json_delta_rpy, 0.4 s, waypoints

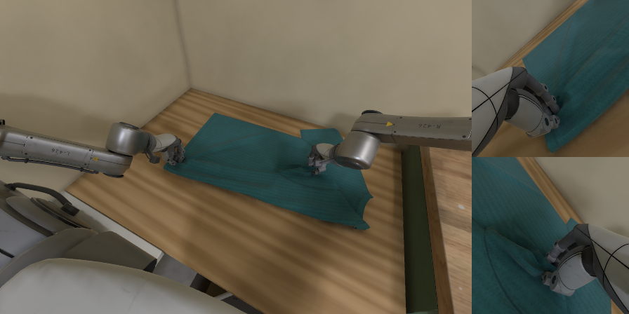R 639 -24 21, -2 -2 -100, 88 48 -3, 4, tips 18 43 132, 25 63 134, 6 65 135, -11 61 132. L 464 445 19, 3 0 -100, -99 10 -3, 4, tips 17 -41 134, 25 -61 135, 7 -61 135, -11 -57 132. Base. Head 26 49. Camera 125 36 595, 59 29 -75, 43 -90 0

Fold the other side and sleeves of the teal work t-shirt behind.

{"right": {"position": {"x": -1.3, "y": -1.3, "z": 10.0}, "rotation": {"roll": 0.1, "pitch": -0.2, "yaw": -0.5}, "grip": 0.00, "thumb": {"thumb_x": 0.0, "thumb_y": 7.3, "thumb_z": -2.4}, "index": {"index_x": -1.0, "index_y": -5.7, "index_z": -1.6}, "middle": {"middle_x": 0.0, "middle_y": -4.2, "middle_z": -0.8}, "ring": {"ring_x": 0.0, "ring_y": -0.2, "ring_z": 0.0}}, "left": {"position": {"x": -0.8, "y": 0.0, "z": -2.4}, "rotation": {"roll": 0.0, "pitch": 0.2, "yaw": 0.0}, "grip": 0.06, "thumb": {"thumb_x": -0.8, "thumb_y": 1.7, "thumb_z": 0.6}, "index": {"index_x": 0.2, "index_y": -0.3, "index_z": 0.1}, "middle": {"middle_x": 0.0, "middle_y": -0.3, "middle_z": 0.3}, "ring": {"ring_x": 0.0, "ring_y": -0.2, "ring_z": -0.1}}, "base": {"forward": 0.1, "left": 0.0, "turn_left": 0.0}}
